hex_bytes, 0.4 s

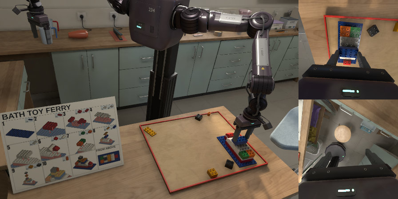R -514 419 1073, 1 100 0, -80 1 61, 110. L 487 684 717, 1 100 -1, -95 0 -30, 57. Base. Camera 779, 5 57 82, 100 -8 0

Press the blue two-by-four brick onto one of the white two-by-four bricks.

8067F27FE80080080000080C7FF7968008008008A0800800800
